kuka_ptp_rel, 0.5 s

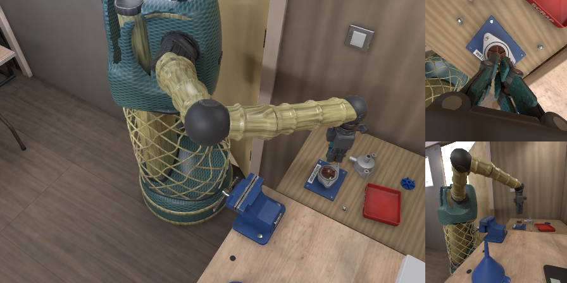R joints 135 57 40 109 -72 -73 -150, 690 -379 145, 1 0 -100, 16 -99 0, 7. Torso joints 613. Base. Camera 468 -1265 1199, -15 62 -77, 97 23 0

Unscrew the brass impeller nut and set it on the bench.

PTP_REL {A1 3.57, A2 -2.00, A3 0.11, A4 0.84, A5 3.32, A6 -1.49, A7 14.22}
GRIP(0.0)
SET_base({forward 0.0, left 0.0, turn_left 0.04})
